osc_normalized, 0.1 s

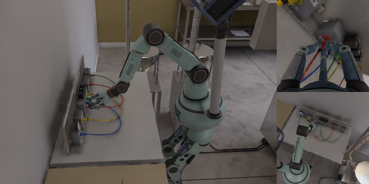R 618 35 916, 78 -9 -62, 21 -90 39, 13, tips 0 -13 149, 13 8 146, -11 9 150. Base. Camera 437 1266 1856, -7 -82 -57, -100 7 2

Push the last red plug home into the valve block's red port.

[0.009, 0.000, -0.001, 0.000, 0.000, 0.000, 1.00, 0.000, 0.000, 0.000, 0.000, 0.000, 0.000, 0.000, 0.000, 0.000, 0.000, 0.000, 0.000]
